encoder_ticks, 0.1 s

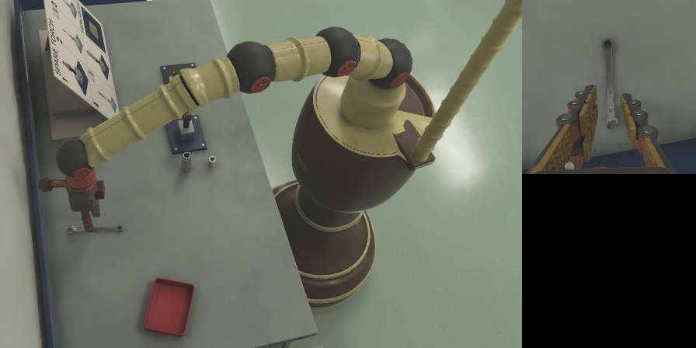R joints -2 60 11 44 0 66 -158, 846 27 57, -1 0 -100, 34 94 0, 30. Torso joints 247. Base. Camera 932 759 1432, -33 -43 -84, -90 42 14
2027,2728,2175,2544,2048,2796,246,30,247,0,0,2048

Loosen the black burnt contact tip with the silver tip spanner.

2026,2749,2178,2533,2048,2780,243,29,247,0,0,2048
